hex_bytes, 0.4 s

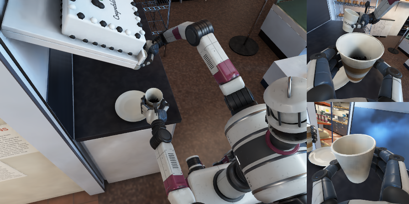R -63 808 829, -70 7 -71, -70 -30 65, 67, tips 0 -47 145, 23 39 147, 0 37 146, -23 36 146. L 28 835 572, -12 22 97, 99 -2 13, 64, tips 0 41 145, 23 -41 146, 0 -40 146, -23 -40 147. Camera 952, 3 83 56, 100 -3 0

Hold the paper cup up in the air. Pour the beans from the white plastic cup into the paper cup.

628850621814669B259638008008008008008008008008008008008006F59BB8877077EB8269C5800800800800800800800800800800800800
